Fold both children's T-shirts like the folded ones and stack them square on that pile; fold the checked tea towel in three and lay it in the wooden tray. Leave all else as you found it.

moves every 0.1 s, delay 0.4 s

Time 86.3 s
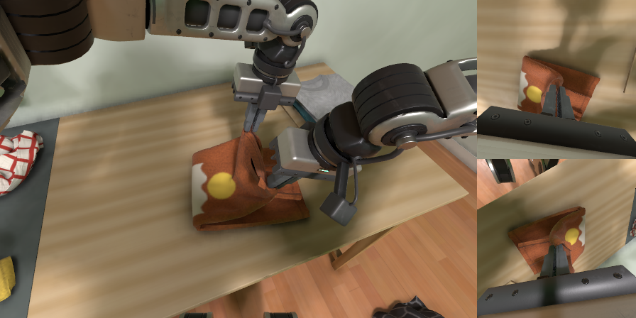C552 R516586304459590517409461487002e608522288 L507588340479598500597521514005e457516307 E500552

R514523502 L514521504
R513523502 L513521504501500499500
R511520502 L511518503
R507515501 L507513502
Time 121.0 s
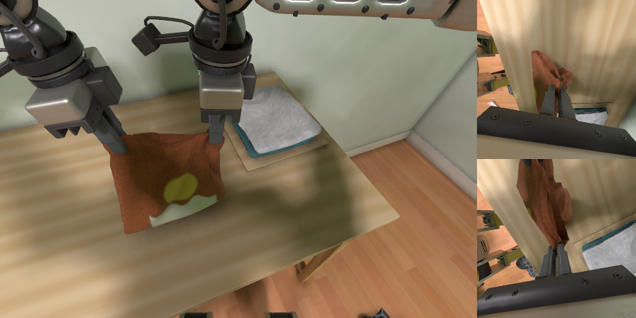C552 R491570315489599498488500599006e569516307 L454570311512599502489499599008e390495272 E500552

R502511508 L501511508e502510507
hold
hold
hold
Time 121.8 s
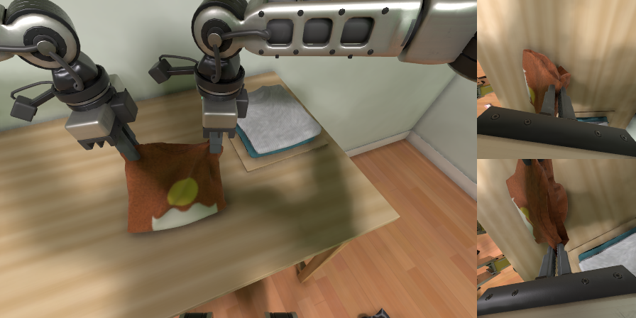C552 R489583323488599498490500599006e566523308 L453583319512599502490499599008e390506279 E500552

R499508510 L499508509
R499515516 L499514516
R498520521 L498519522
R497523522 L497523523
R497525522501501501500 L497525522500500499500
R498526520 L498526520
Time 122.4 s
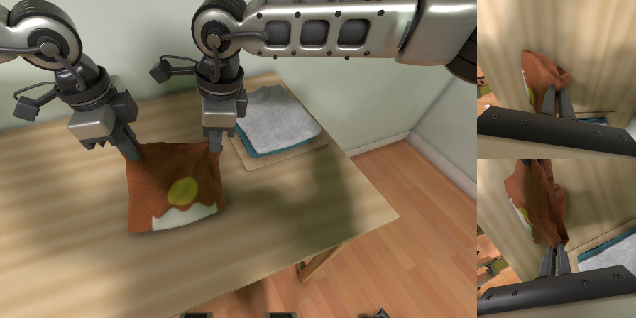C552 R489585325488599498490500599006e566524309 L452585321512599502490499599008e391506280 E500552

R499527519 L499527519
R499525516 L499525515500501500500
R499520512 L498520511
R499512507 L499512507
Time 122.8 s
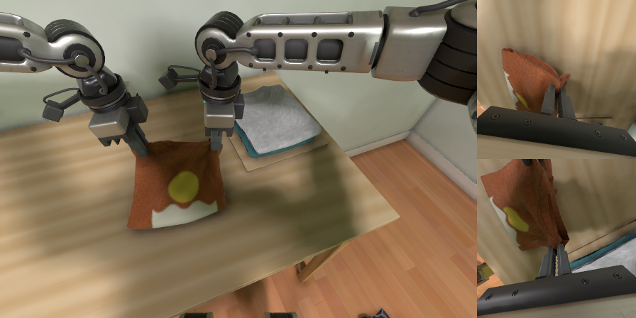C552 R488594334488599499490500600006e562530309 L451594330512599501490500599008e395511286 E500552

R500505503 L500505503
hold
hold
R500500500
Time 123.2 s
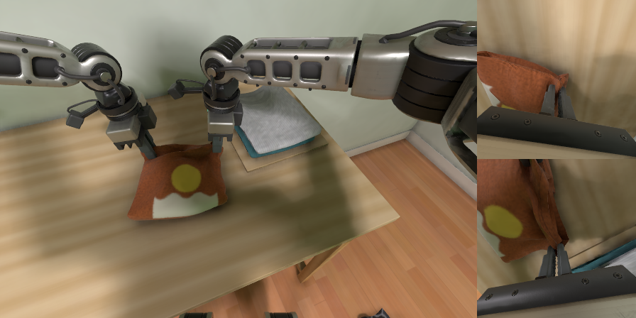C552 R488605340487599499490500600006e557536308 L451605337513599501490501600008e398517291 E500552

hold
hold
R500500500500500500524 L500500500500500500522
hold
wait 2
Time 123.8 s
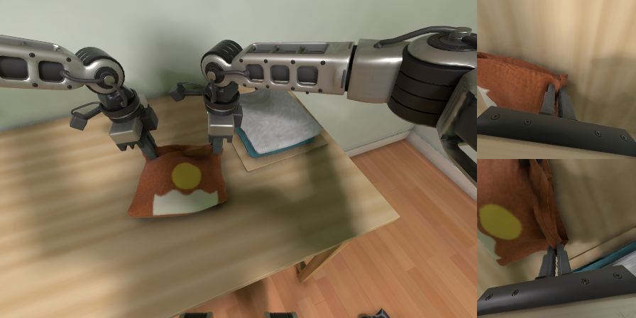C552 R487606341487599499490500600006e557537308 L451606337513599501490500600008e399518292 E500552

hold
hold
hold
hold
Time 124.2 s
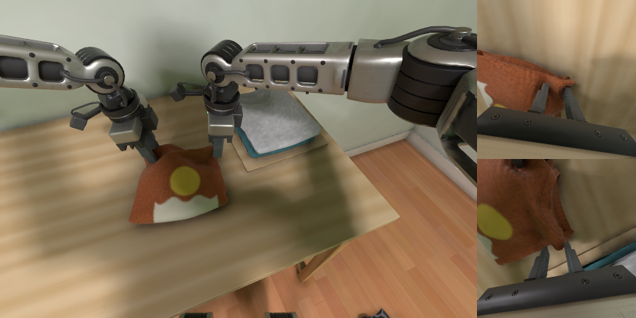C552 R487606341487599499490500600030e557537308 L451606337513599501490500600030e399518292 E500552

R499496506 L499496507
R499490513499499499500 L498490513500499501500
R501481514 L496481514
R505473511 L493474511
R507469508 L492469507
R505468504 L493468504e496484493
R504469499 L494469499
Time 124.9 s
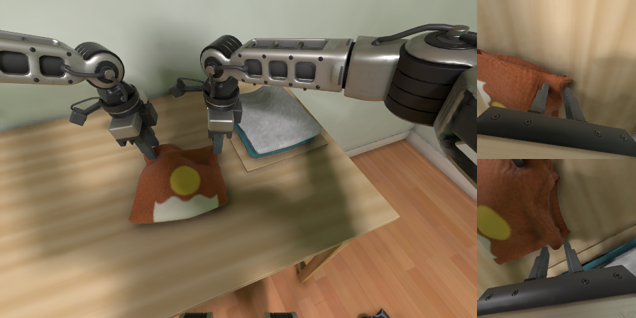C552 R487604344488599499490500599030e555536308 L450604340512599501490500599030e400518292 E500552

R506471495 L493471493
R509473490 L491473488
R513474486 L490474484
R516475482 L488475480
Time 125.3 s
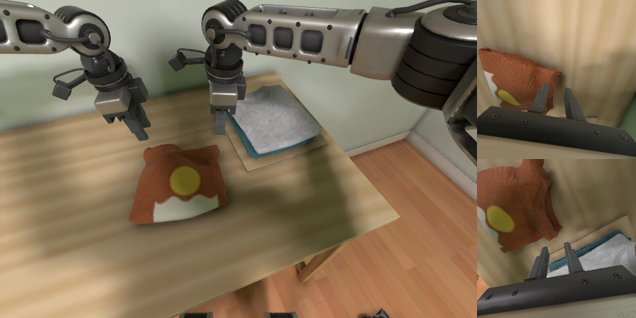C552 R489592347488599498490500599030e556530309 L447592344512599501490500599030e398512290 E500552

R518476479 L487477477
R517481481 L489482478
R514487485 L492487481
R508494491 L495493489
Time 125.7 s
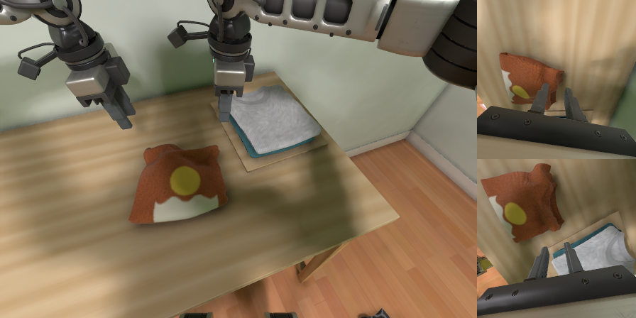C552 R493580344488599499490500599030e562524309 L444580339512599501490500599030e393507284 E500552

hold
hold
hold
R496504492501500500522 L504504491501500500522
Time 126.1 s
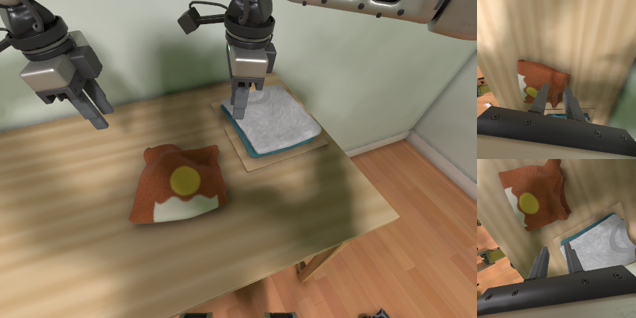C552 R500572336488599499490500599030e573519307 L439572330512599502489500599030e387506275 E500552

R492509483502500500500 L507509480502500500500
R489515475503500500500 L510515472503500500500
R488520471504500501500 L512520468504500500500
R487525472504500501500 L513524469504501500500
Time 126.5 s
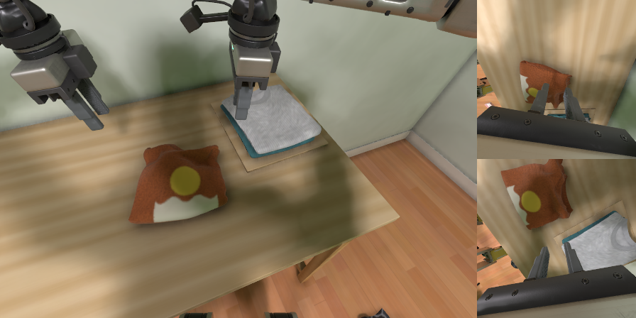C552 R501571335488599498490500599030e573519307 L439571329512599501490500599030e386506274 E500552

R487527475504500501500 L513526472504501501500e495513497
R487528479504500500500 L513529477503500501500e496516502
R488530482503500500500 L513530482503500500500e499518506
R488534484 L513533485e503519511
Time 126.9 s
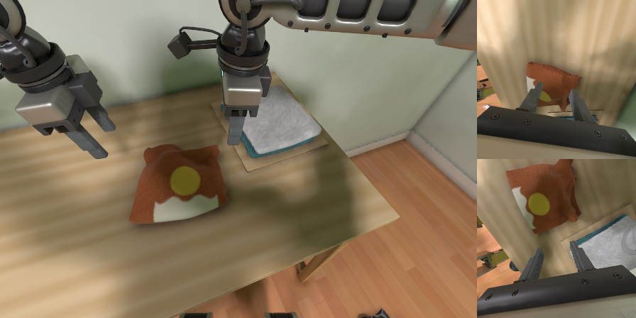C552 R497577325488599503490496599052e574521307 L443577318512599506490496599052e382508269 E500552

R489537487 L512537488e504523513
R492539492e489518501 L508539492e504529511
R496538496 L504539496e502531508
R499532498e496510500 L502533499e502526504
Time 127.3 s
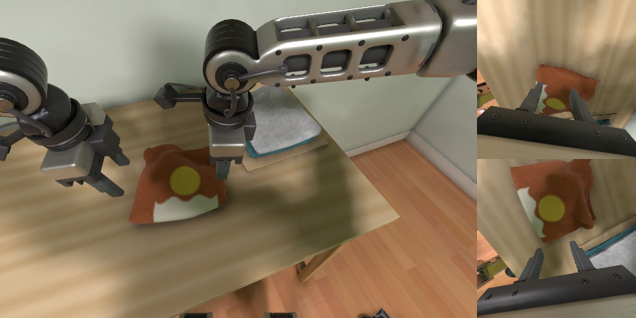C552 R491589316487599508490490599052e570525308 L448589308511599511490490599052e381515270 E500552

R500525500e498513499 L500525500
R500514501e500510499 L500513500
Re502506499
hold
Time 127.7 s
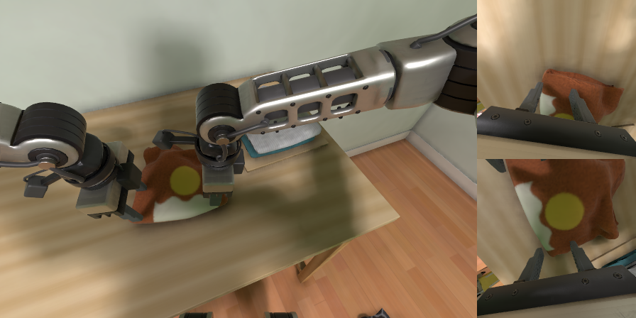C552 R488604312487599509490490599052e565533308 L452603304511599511491490599052e383526275 E500552

L499501500
hold
hold
hold
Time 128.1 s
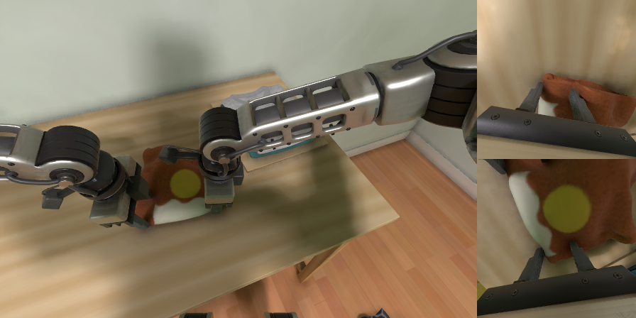C552 R488613312487599509490490599052e564537308 L452612304511599511491490599052e383531276 E500552

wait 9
L500501500
R500502500 L500502500
R500504500 L500503500
R500505500
R499505501 L500502500
R499505501 L501502501
R499505501
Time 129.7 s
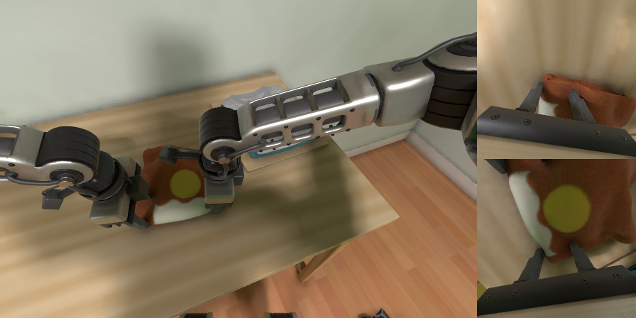C552 R488613312487599509490490599052e564538308 L452613304511599511491490599052e383531276 E500552

L500502501
hold
R499504500501501501500
L500502501
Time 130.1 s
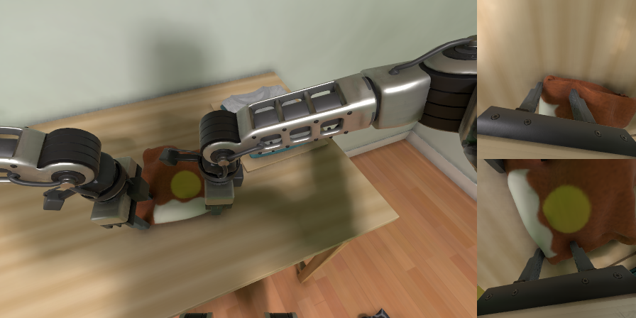C552 R488614312487599509490490599052e564539308 L452613304511599511491490599052e384531276 E500552

hold
R499505501
hold
hold
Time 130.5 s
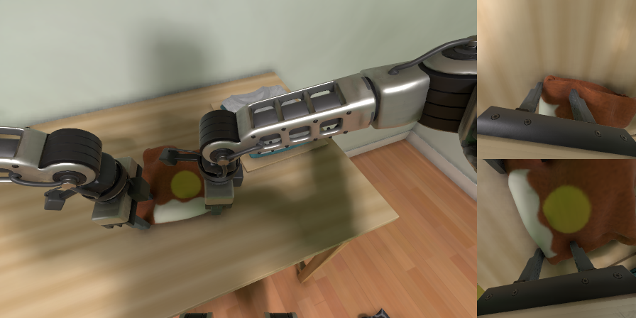C552 R488614312487599508490490599052e564539308 L452613304511599511491490599052e384531276 E500552

R499505500501500500490 L500502500500500500490
R499504500501500500490 L500502500500500500490
R500504501501500500490 L500503500499500500490
R500503502500501501490 L499503500499500500490
R500504500500501500490 L499503499499500500490
R500504499500500500490 L500504499499500500490
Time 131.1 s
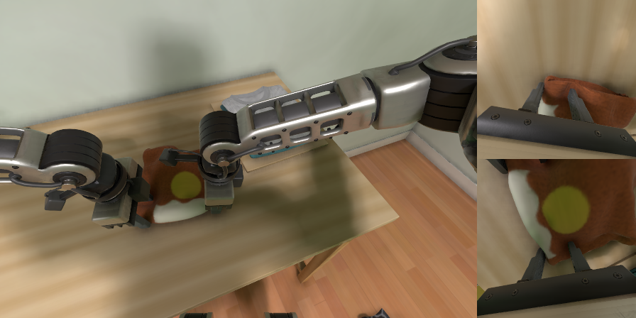C552 R488614312487599509490490599043e563539308 L452613305511599512491489599042e384531276 E500552

R500504499499500500490 L500504499499499500490
R500505499499500500490 L499504499499499500490
R501505499499500499491 L499504499499500500490
R501505498499500499492 L499504499499500500492
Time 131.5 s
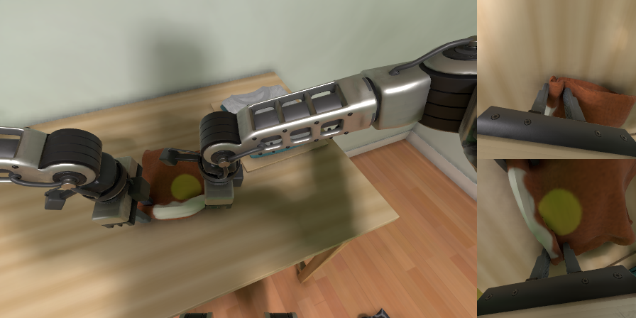C552 R487614313487599510490488599024e564539308 L452613305511599512491489599025e384531276 E500552

R501505499498500499494 L499504500499500500494
R501505498498500499495 L499504500499500500494
L499504500499500500495
L499504500499500500495
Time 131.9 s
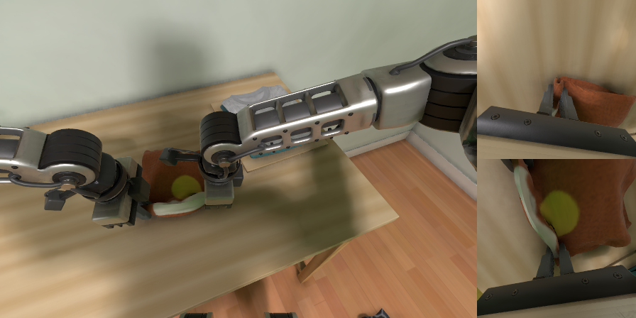C552 R487614313486599510490488599011e564539308 L452613305511599512491489599011e384531276 E500552

L499504500499500500495
hold
hold
hold
R501496499498501500500 L499496502498500500500
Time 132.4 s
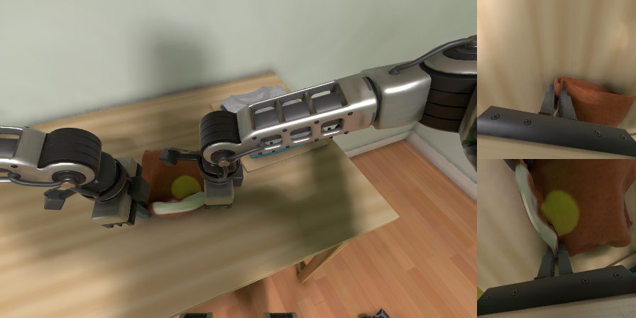C552 R487614312487599510490489599008e564539308 L452613305511599512491489599009e383531276 E500552

R501487499497501499500 L498487505497501500500
R500476502496502499500 L498477510497502500500
R500468503496503500500 L498469513496502500500
R500465504496503500500 L498466514495502500500
R500465505495503500500 L499467515496503500500
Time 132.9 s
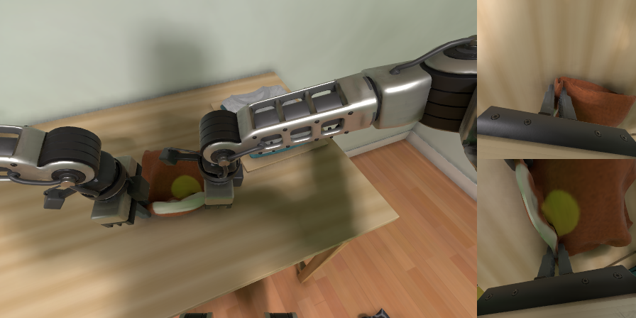C552 R488613312487599509491490599008e564538308 L452612305511599511491490599009e383531276 E500552

R500466507496503499500 L498467515497503500500
R500467509 L498468517498502500500
R498468513501501500500 L497468519500501500500e504485503
R497468517502500500500 L496469521502500500500
